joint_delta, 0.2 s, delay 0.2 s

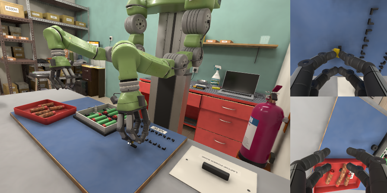R joints 18 -4 73 42 131 151 -9, 517 -281 111, 0 23 -97, -40 89 21, 32, tips 19 -24 146, 18 24 147, -18 24 146, -18 -24 146. L joints -3 -2 67 36 29 -126 42, 552 239 55, 1 26 -97, -100 4 0, 3, tips 18 7 147, 18 -12 146, -18 -7 145, -18 6 146. Torso joints 695. Base. Camera 878 488 314, -78 -55 -28, -59 80 9

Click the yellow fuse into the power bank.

R500499500502500500501499i500500500m500500500r500500500 L500493505504501498501497t500496498i500508497m500506498r500494498 B500500500
